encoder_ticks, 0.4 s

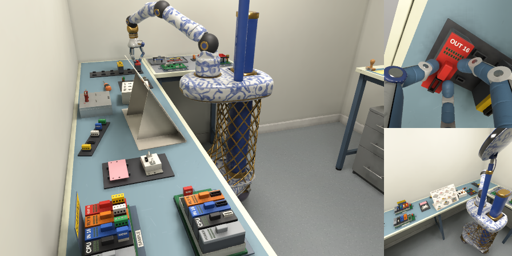R joints 46 56 -21 60 17 69 -64, 395 -496 81, -3 1 -100, 100 0 -3, 29, tips 0 -22 147, 20 11 147, -19 11 147. Torso joints 582. Base. Camera 645 1539 578, -27 -85 -45, -95 30 0
2566,2680,1814,2728,2238,2830,1319,29,0,-22,147,20,11,147,-19,11,147,582,0,0,2048

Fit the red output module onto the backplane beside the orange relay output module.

2566,2680,1814,2728,2238,2830,1319,17,0,-16,147,14,8,147,-14,8,147,581,0,0,2048
